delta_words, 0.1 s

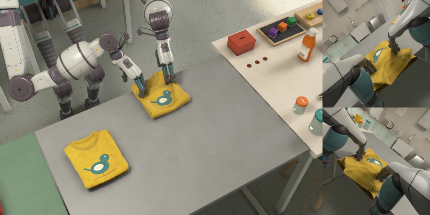R -138 1403 1248, 0 100 0, 70 -1 -71, 100, tips 21 -2 153, 30 118 155, 6 118 154. L 5 1403 1333, 1 100 0, -35 0 94, 100, tips 21 2 153, 30 -118 155, 5 -118 155. Base. Camera 1432, -1 78 62, 100 1 0

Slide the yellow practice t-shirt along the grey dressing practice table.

R left 9 down 1 away 14 tipaway 0 close 1t500501500i500499499m500500500 L left 7 away 13 tipaway 0 close 1t500500500i500501500m500501500 B500500500
